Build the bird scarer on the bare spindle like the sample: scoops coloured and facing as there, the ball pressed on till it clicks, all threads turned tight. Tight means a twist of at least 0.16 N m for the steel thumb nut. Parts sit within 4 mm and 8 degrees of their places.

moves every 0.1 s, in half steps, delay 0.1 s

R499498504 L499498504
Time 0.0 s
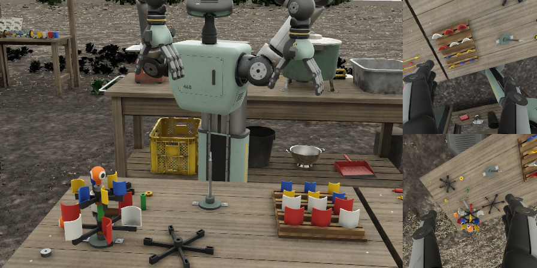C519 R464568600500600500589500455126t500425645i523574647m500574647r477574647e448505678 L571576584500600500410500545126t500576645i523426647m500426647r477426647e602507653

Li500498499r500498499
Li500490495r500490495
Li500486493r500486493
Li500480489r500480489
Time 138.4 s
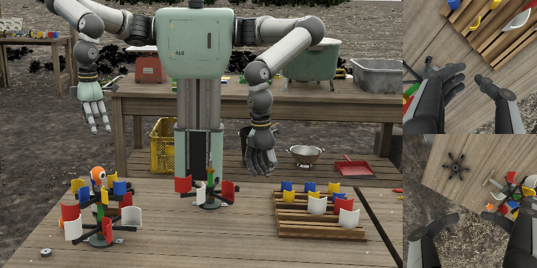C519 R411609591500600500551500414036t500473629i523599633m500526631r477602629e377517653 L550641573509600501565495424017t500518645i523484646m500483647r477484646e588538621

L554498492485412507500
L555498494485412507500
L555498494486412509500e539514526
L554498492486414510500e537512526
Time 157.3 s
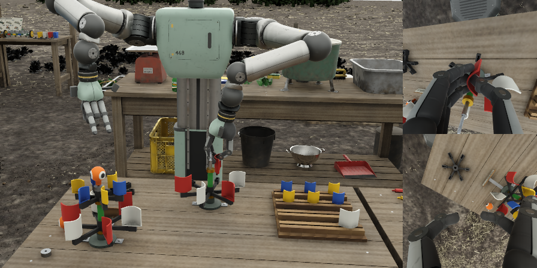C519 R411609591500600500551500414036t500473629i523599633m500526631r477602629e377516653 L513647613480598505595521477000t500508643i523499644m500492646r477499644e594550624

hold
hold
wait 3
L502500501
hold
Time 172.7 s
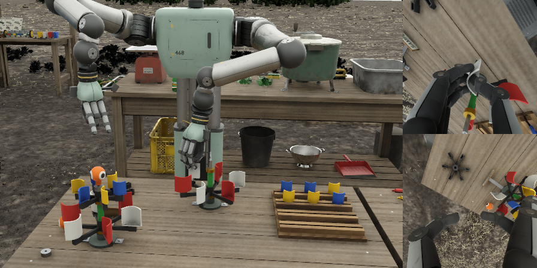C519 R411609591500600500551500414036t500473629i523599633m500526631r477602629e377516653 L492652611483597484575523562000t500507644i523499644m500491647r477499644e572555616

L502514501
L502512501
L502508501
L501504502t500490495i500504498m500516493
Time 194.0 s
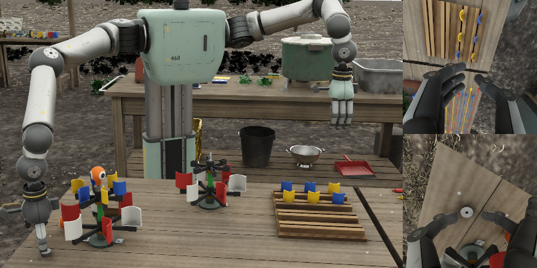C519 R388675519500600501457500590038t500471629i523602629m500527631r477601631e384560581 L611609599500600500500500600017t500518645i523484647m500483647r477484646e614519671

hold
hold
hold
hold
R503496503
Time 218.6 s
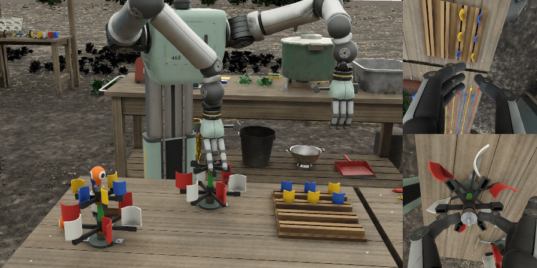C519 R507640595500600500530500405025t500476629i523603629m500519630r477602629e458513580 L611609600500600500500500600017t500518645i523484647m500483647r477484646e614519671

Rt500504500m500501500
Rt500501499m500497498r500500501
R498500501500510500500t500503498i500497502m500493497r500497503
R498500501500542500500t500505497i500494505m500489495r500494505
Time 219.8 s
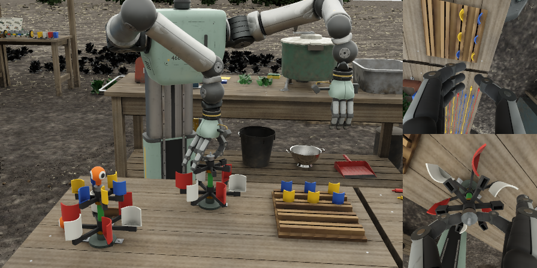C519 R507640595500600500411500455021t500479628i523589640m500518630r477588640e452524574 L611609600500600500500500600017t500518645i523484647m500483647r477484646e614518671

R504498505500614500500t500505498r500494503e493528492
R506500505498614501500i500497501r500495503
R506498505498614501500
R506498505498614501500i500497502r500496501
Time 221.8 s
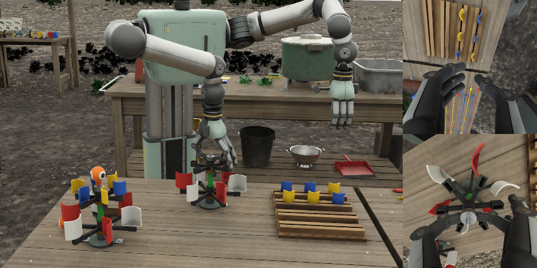C519 R507641594500600500584500445022t500477628i523578645m500517630r477577645e445541570 L611609600500600500500500600017t500518645i523484647m500483647r477484646e614519671

R497498503498518501500t500499500
Rt500499500m500501500
R496500501500500500500t500496500i500502499m500503500r500502499
Rt500492501i500510495m500509499r500510495
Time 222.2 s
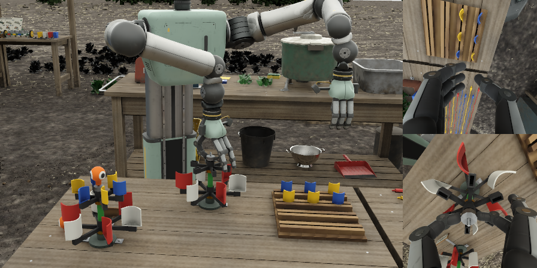C519 R507640594500600499574500433025t500476629i523578645m500518630r477577645e446540570 L611609600500600500500500600017t500518645i523484647m500483647r477484646e614519671

R496500501500488500500i500514492m500510500r500517491
R498498501500454500500t500496500i500514492m500507500e507486502
R500498500500420500500t500499500i500513491r500515490
R502498499502400499500i500511491r500510492
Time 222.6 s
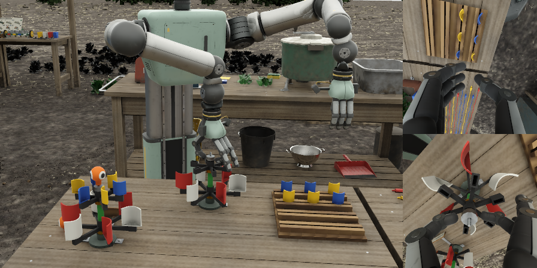C519 R507641594500600500583500445040t500470629i523590639m500527630r477592638e446539570 L611609600500600500500500600017t500518645i523484647m500483647r477484646e614519671

R500500500502390499500i500508493r500507494e510478505
R500498500502386499500i500506495r500503497
R499498502500388500500r500504496
R499498502501386498500r500504496e511474507
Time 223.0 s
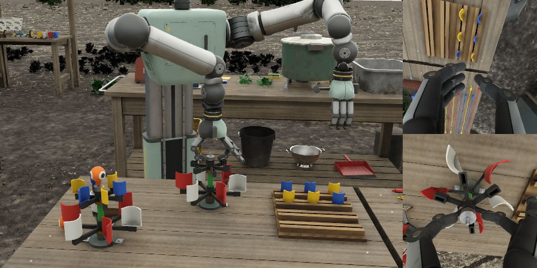C519 R508641594500600500595500531040t500470629i523602630m500528630r477599632e449533572 L611609600500600500500500600017t500518645i523484647m500483647r477484646e614519671

R499498504502388499500
R499498502500388500500
R499498502500386500500e516476510
R499498504502386499500
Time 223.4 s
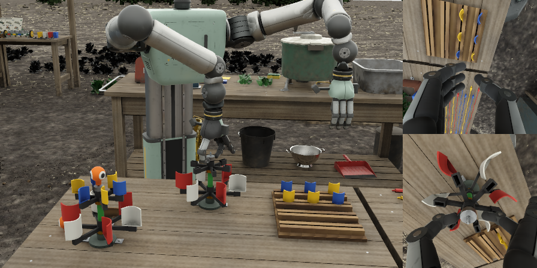C519 R508641594500600500550500587040t500470629i523603629m500528630r477599632e451528573 L611609600500600500500500600017t500518645i523484647m500483647r477484646e614519671

R497498505502386499500e514474510
R497498503502388499500
R497498503501386498500e517470516
R495500504501388498500
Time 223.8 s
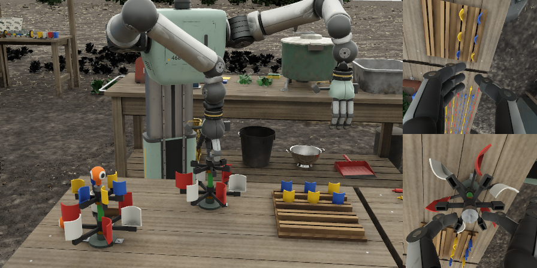C519 R509640595500600500467500595040t500470629i523603629m500528630r477599633e454522575 L611609600500600500500500600017t500518645i523484647m500483647r477484646e614518671

R495498504500386500500
R494498502500386500500
R494498502502386499500e503496503
R494498502502388499500
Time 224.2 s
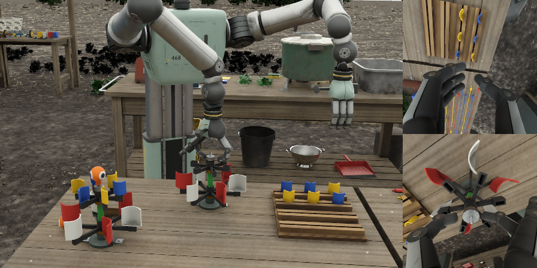C519 R508641595500600500404500529040t500470629i523603629m500528630r477599633e457516579 L611609600500600500500500600017t500518645i523484647m500483647r477484646e614519671

R494500502502386499500e497506497
R494498500499386498500
R496498499501386498500t500503500m500498500e500498500
R496498501502388499500t500506500m500495501e496508495
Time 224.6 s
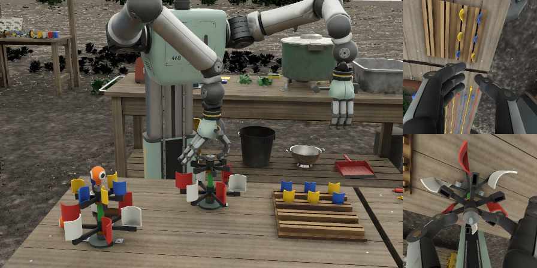C519 R507641595500600500410500456040t500470629i523603629m500528630r477599633e457516579 L611609600500600500500500600017t500518645i523484647m500483647r477484646e614519671

R496500499500386500500e499508496
R496500499500384500500m500495500e499506498
R498498499500390500500t500503500m500495500e499504498
R498498499502398499500m500495500
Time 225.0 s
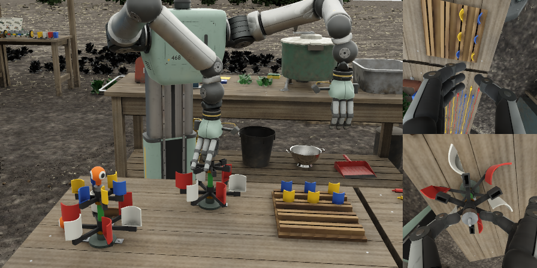C519 R507641595500600500473500404031t500475629i523603629m500523631r477599633e457516578 L611609600500600500500500600017t500518645i523484647m500483647r477484646e614519671

R498498499502416499500t500503500m500495500
R498498501500452500500t500503500m500495500
Rt500504500m500498500
Rt500500498m500497498r500504497
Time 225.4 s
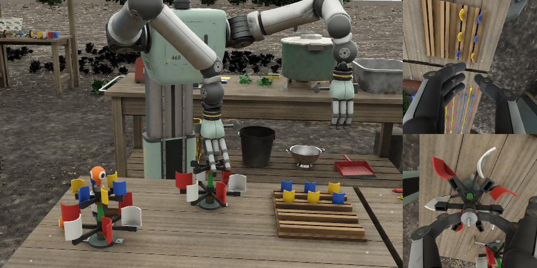C519 R507640595499600500532500405024t500477630i523603629m500518631r477599633e458515580 L611609600500600500500500600017t500518645i523484647m500483647r477484646e614519671

Rt500503497i500496503m500493496r500501499
R496500501499512498500t500505496i500494505m500489494r500497502
R497500503499546498500i500494505r500493505
R497498503500578500500t500506497i500494505m500489495r500494505
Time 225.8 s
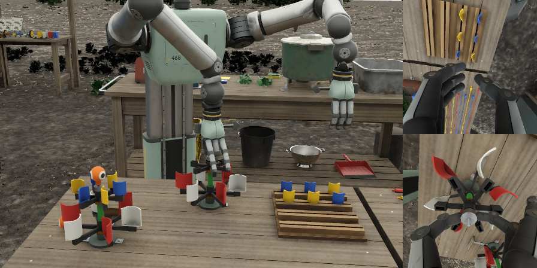C519 R507641595500600500524500403022t500478628i523599632m500517630r477598633e456516579 L611609600500600500500500600017t500518645i523484647m500483647r477484646e614519671

R497498505500598500500t500506498i500494505r500493505e490520488
R498498507500610500500i500493505r500493504
R500498506498614501500i500493504r500493504
R500498506498612501500i500494504r500493504
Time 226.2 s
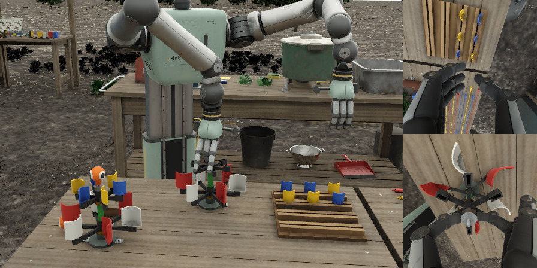C519 R507641595500600500461500408021t500478628i523593637m500517630r477591638e454520576 L611609599500600500500500600017t500518645i523484647m500483647r477484646e614518671

R502498508500612500500i500493504r500493504
R502498508500614500500i500493504r500493504e491526490
R504498507498614501500i500495503r500494503e493524492
R504498507498614501500i500496502r500495502e496526493
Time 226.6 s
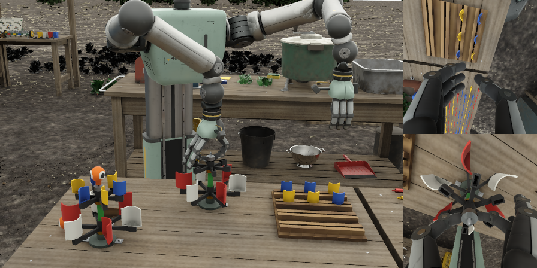C519 R507641595500600501405500469021t500479628i523585642m500518631r477583643e451526574 L611609599500600500500500600017t500518645i523484647m500483647r477484646e614519671

R506498505498612501500e493528492
R506498505498614501500
R506498505498614499500
R507498502498616499500i500498501e496526495
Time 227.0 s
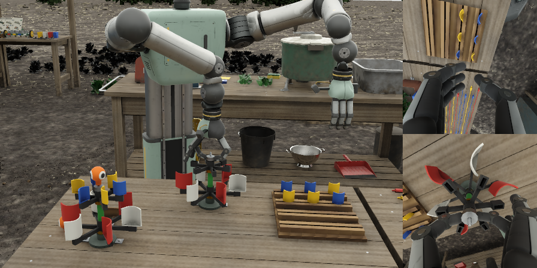C519 R507641595499600500413499550021t500479628i523581644m500518631r477578645e449531572 L611609600500600500500500600017t500518645i523484647m500483647r477484646e614519671

R507498502500614500500
R504498501500614500500
R504498499498614501500e494524495
R504498499498614501500
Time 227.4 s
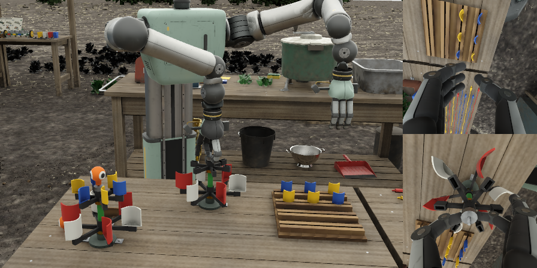C519 R508641595500600501480499598021t500479628i523579645m500517630r477578645e447537571 L611609600500600500500500600017t500518645i523484647m500483647r477484646e614518671

R502498499498614501500e500510500
R501498498498616501500e502496501
R499498498498614501500
R499498498498614501500e497506497
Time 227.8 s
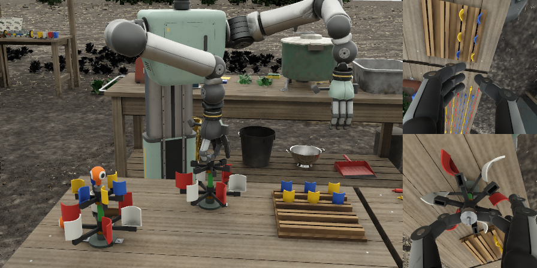C519 R508641595500600500561500579021t500478629i523579645m500517630r477578645e447539570 L611609600500600500500500600017t500518645i523484647m500483647r477484646e614519671

R498498499498614501500e502490499
R496500499498614501500
R496498501498612501500e498504499
R496498501500610500500t500504498m500493497e501492502
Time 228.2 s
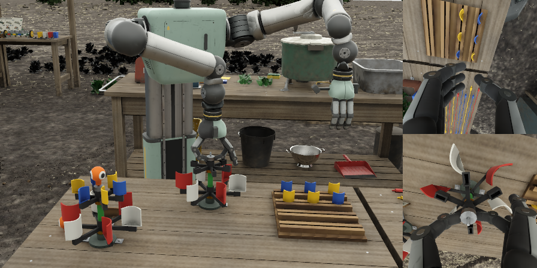C519 R508641594500600500600500507021t500478629i523579645m500516630r477578645e446540570 L611609600500600500500500600017t500518645i523484647m500483647r477484646e614518670

R495500504500602500500t500501500m500498500
R497498503498584501500t500499500m500501500
R497498503498548501500
Rt500499500
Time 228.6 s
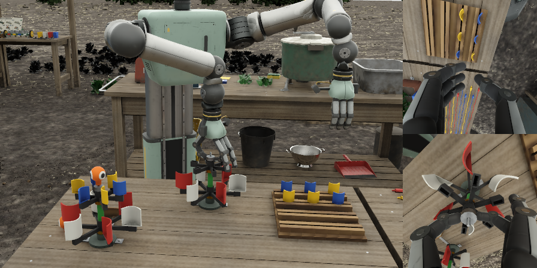C519 R507641594500600500575500434023t500477629i523579645m500518631r477578645e446541570 L611609600500600500500500600017t500518645i523484647m500483647r477484646e614519671

Rt500499500m500501500
Rt500496500m500503500
Rt500491501i500510495m500510500r500510495
R496500501502492499500t500492500i500514492m500511499r500514492
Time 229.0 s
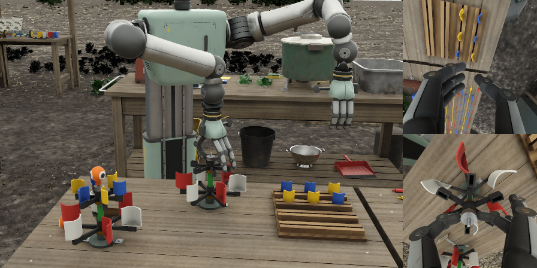C519 R507641594499600500574500433027t500475629i523579645m500520631r477578645e446541570 L611609600500600500500500600017t500518645i523484647m500483647r477484646e614519671

R498500501502460499500t500496500i500513492m500507500r500518490e504486501
R500498500499424498500t500500499i500509493r500516490
R500498500499404498500i500509493r500511492
R499500502500392500500t500501500i500509492r500506495
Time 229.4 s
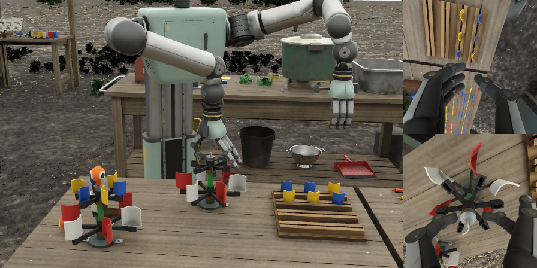C519 R508641594500600500594500465041t500470629i523593636m500528631r477598633e446539570 L611609600500600500500500600017t500518645i523484647m500483647r477484646e614518670

R500498500500388500500i500508494r500504496e512474507
R501498502502388499500
R499496502502390499500
R499496502502388499500r500502498e512474507
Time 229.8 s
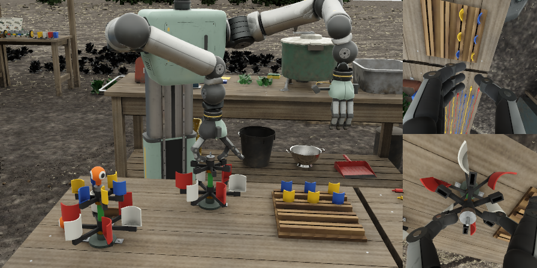C519 R508641594500600500589500545040t500470629i523603629m500528631r477600632e448534571 L611609600500600500500500600017t500518645i523484647m500483647r477484646e614519671

R499500502500388500500
R499500502499386498500
R499500504502390499500e516478510
R499498502502390499500
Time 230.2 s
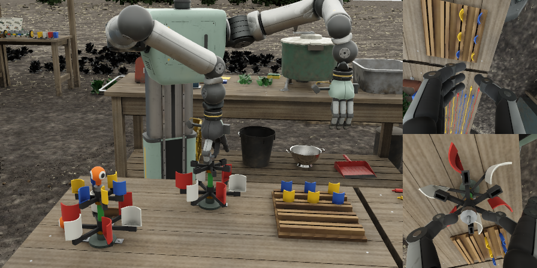C519 R509641595500600500517500599040t500470629i523602629m500528631r477599632e452527573 L611609600500600500500500600017t500518645i523484647m500483647r477484646e614518671

R497498503500388500500e514474510
R495498504500388500500
R495498504502388499500e517472514
R495498504502390499500
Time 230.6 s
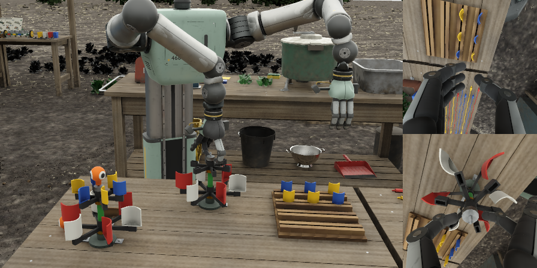C519 R508641595500600500439500579040t500470629i523602629m500528631r477599632e455522576 L611609600500600500500500600017t500518645i523484647m500483647r477484646e614518671

R496498501501388498500
R494498502501388498500e515474516
R494498502500390500500e509486508
R494498502500388500500t500502500m500498500
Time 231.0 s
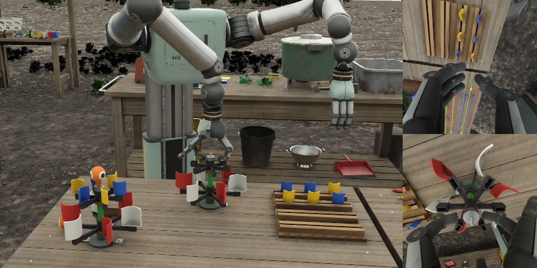C519 R508641595500600500402500518040t500470629i523602629m500528631r477599632e457517578 L611609600500600500500500600017t500518645i523484647m500483647r477484646e614518671

R494498502502390499500t500505500m500495500e497506497
R494498500502390499500t500505500m500495500e494506495
R494500500500388500500m500495500e494510494
R496498499499390498500t500503500m500495500
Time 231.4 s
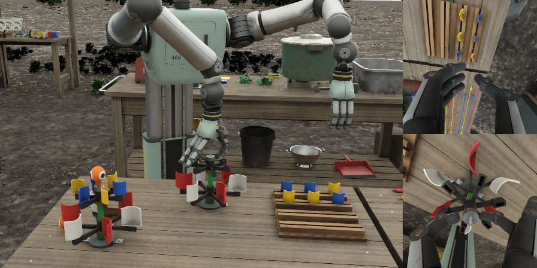C519 R507641595500600500421500439033t500474629i523602629m500524631r477599632e457517578 L611609600500600500500500600017t500518645i523484647m500483647r477484646e614518671

R496498499502400499500m500495500e503496503
R498498499500414500500t500503500m500495500e496510495
R498500501500452500500t500503500m500495500
R498500501500482500500t500504500m500500499
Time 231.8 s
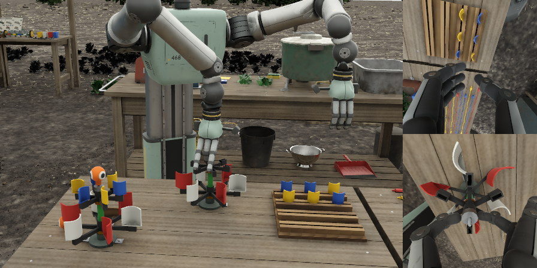C519 R507641595500600500476500403026t500476629i523602629m500520631r477599632e456517578 L611609600500600500500500600017t500518645i523484647m500483647r477484646e614518671

Rt500499499m500499499
Rt500501498i500499500m500495497
R499498502500510500500t500503497i500496503m500490496r500499500
R497498503500544500500t500506497i500493506m500488495r500496503
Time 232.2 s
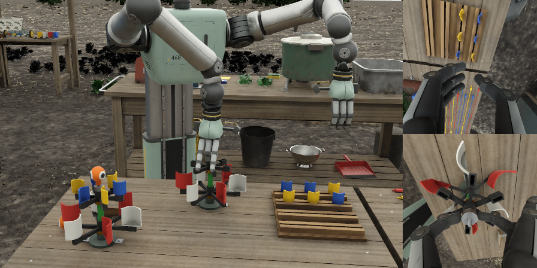C519 R507641595499600500479500402025t500477629i523601631m500520630r477599632e456518578 L611609600500600500500500600017t500518645i523484647m500483647r477484646e614518671

R497498505499578498500i500493505r500494505
R500498506499600498500t500506498i500495504r500495503
R500498506500612500500i500496503r500497502
R502498508500616500500i500494504
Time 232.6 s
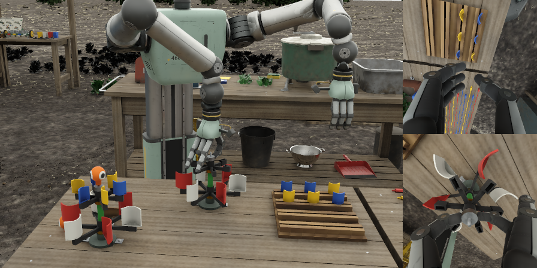C519 R507641595500600500427500431023t500478628i523592638m500519630r477591639e453521576 L611609599500600500500500600017t500518645i523484647m500483647r477484646e614518671

R502498508498616501500i500497502m500489495r500495503e493526492
R504498505498616501500e496524493
R503498503498616501500t500504498i500499501
R505498503498618501500r500496502
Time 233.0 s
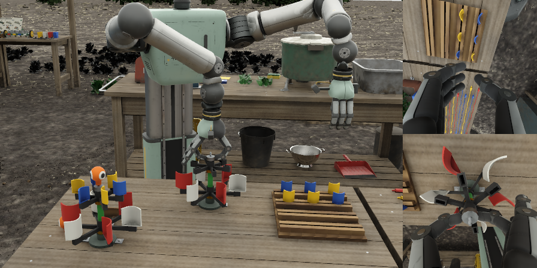C519 R507641595500600500400500509022t500479628i523589640m500519630r477586641e451527573 L611609600500600500500500600017t500518645i523484647m500483647r477484646e614519671

R505498503500618500500
R502498501500618500500i500501500r500496502e492526494
R502498499498618501500
R502498499498618501500r500496502
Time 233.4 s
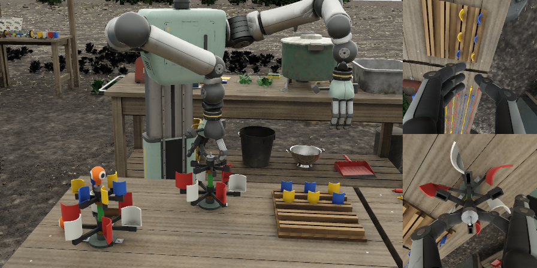C519 R508641595500600501442499581021t500479628i523588641m500518630r477583643e449533571 L611609600500600500500500600017t500518645i523484647m500483647r477484646e614519671

R502498499498618501500
R500498500498618501500e494522495
R499498498498616501500
R498498499498616501500e498508499
